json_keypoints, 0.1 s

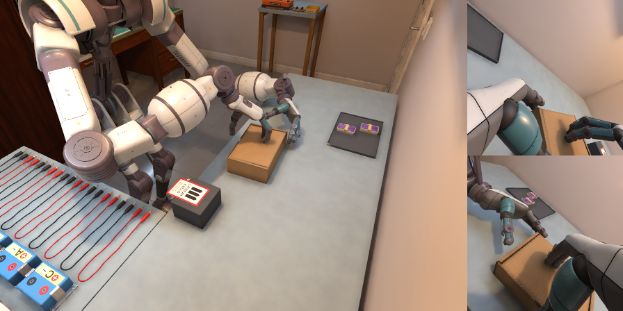R 645 11 936, -7 0 -100, 95 30 -6, 100, tips 21 -1 153, 30 117 155, 6 122 154. L 720 125 917, -24 -96 -16, -95 20 25, 119, tips 21 14 152, 30 -128 154, 6 -131 155. Base. Camera 1005 -774 1582, -36 66 -66, 88 47 -1
{"right": {"points": [653.2, 11.3, 1055.6, 587.9, -7.1, 939.7, 702.4, 29.2, 932.0], "thumb": [21.2, -1.3, 153.1], "index": [29.5, 117.5, 154.6], "middle": [5.7, 121.6, 153.7]}, "left": {"points": [748.8, 239.6, 936.0, 654.2, 138.2, 934.6, 786.0, 111.0, 899.9], "thumb": [21.3, 14.0, 151.6], "index": [29.6, -128.1, 154.1], "middle": [5.7, -130.7, 154.6]}, "base": [0.0, 0.0, 0.000]}

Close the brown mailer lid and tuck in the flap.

{"right": {"points": [654.8, 10.7, 1048.5, 593.3, -5.7, 934.1, 692.5, 25.5, 924.0], "thumb": [21.5, -2.1, 153.0], "index": [29.5, 117.2, 154.7], "middle": [5.7, 110.5, 155.8]}, "left": {"points": [749.4, 239.5, 936.3, 654.8, 138.1, 934.8, 786.6, 110.9, 900.2], "thumb": [21.2, 13.9, 151.7], "index": [29.5, -129.3, 153.8], "middle": [5.7, -130.5, 154.6]}, "base": [-0.2, 0.0, 0.000]}
